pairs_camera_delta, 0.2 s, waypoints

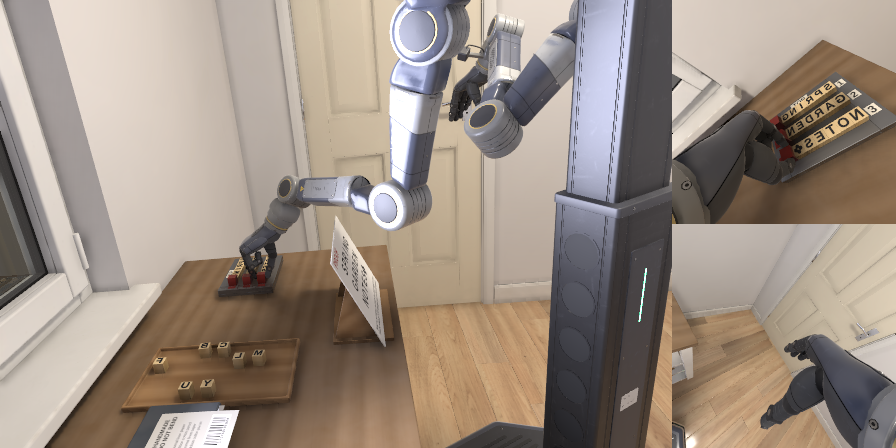R 349 -280 1287, 10 93 34, -46 -26 85, 96, tips 15 -12 123, 21 106 124, 4 106 125, -13 107 122, -28 104 102. L -186 123 1204, 9 93 35, 100 -8 -4, 6, tips 15 -32 124, 16 -61 125, 7 -45 62, -10 -43 56, -22 -41 51. Base. Camera 550, -10 -93 -34

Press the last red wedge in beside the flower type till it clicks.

R: position x=-1 y=+0 z=+1 | L: position x=+2 y=+2 z=-1 rotation rx=-0.3 ry=+0.1 rz=-0.3 grip=-6 thumb thumb_x=+2 thumb_y=-17 thumb_z=-6 index index_x=+2 index_y=+16 index_z=-6 ring ring_x=+0 ring_y=+1 ring_z=+0 little little_x=+0 little_y=+0 little_z=+0 | base forward=+0 left=+0 turn_left=+0.0
